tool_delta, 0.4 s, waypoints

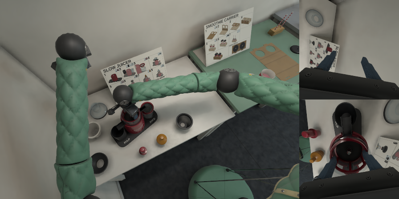R -147 772 325, 0 100 0, -74 0 67, 76. L -323 483 473, -32 77 55, -34 -64 69, 74. Base. Camera 972, -4 88 47, 100 5 0

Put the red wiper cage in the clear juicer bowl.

R500500502500500500488 L500500500 B500500500
